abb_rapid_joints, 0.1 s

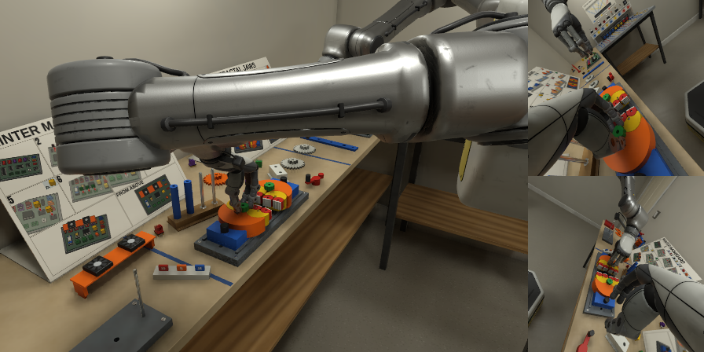R joints 84 82 -97 136 84 -30 1, 500 -200 182, 0 0 -100, 34 94 0, 34, tips 14 25 134, 25 76 135, 7 76 135, -11 44 71. L joints 74 53 -90 116 88 -34 -18, 542 61 78, 1 0 -100, 1 100 0, 15, tips 16 -34 134, 26 -66 136, 6 -65 135, -12 -47 60. Torso joints 736. Base. Camera 98 682 533, 47 -76 -45, -85 -53 0
T_ROB_R: MoveAbsJ [84.0,82.1,-96.9,136.2,83.9,-30.1,0.9], vmax, fine, tool0;
T_ROB_R: g_MoveTo 34.2;
T_ROB_R: Set_thumb [14.4,25.3,133.9];
T_ROB_R: Set_index [25.5,75.6,135.5];
T_ROB_R: Set_middle [7.1,75.7,135.3];
T_ROB_R: Set_ring [-10.7,43.8,71.4];
T_ROB_L: MoveAbsJ [73.9,53.4,-89.6,116.3,87.9,-34.5,-18.1], vmax, fine, tool0;
T_ROB_L: g_MoveTo 15.3;
T_ROB_L: Set_thumb [15.9,-34.0,133.8];
T_ROB_L: Set_index [26.2,-66.1,135.9];
T_ROB_L: Set_middle [6.3,-64.8,134.8];
T_ROB_L: Set_ring [-11.5,-46.9,60.3];
Set_torso [736.4];
Set_base [0.0,0.0,0.0];

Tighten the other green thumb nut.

T_ROB_R: MoveAbsJ [83.9,82.1,-96.9,136.2,83.9,-30.0,1.0], vmax, fine, tool0;
T_ROB_R: g_MoveTo 34.3;
T_ROB_R: Set_thumb [14.8,25.3,133.5];
T_ROB_R: Set_index [25.5,76.4,135.6];
T_ROB_R: Set_middle [6.3,75.9,135.2];
T_ROB_R: Set_ring [-10.7,43.8,70.9];
T_ROB_L: MoveAbsJ [74.1,49.6,-84.3,108.0,109.2,-46.8,-49.6], vmax, fine, tool0;
T_ROB_L: g_MoveTo 0.5;
T_ROB_L: Set_thumb [16.9,-49.3,128.8];
T_ROB_L: Set_index [23.8,-54.5,132.1];
T_ROB_L: Set_middle [6.3,-58.6,132.6];
T_ROB_L: Set_ring [-11.6,-47.0,60.3];
Set_base [-0.1,-0.1,0.0];
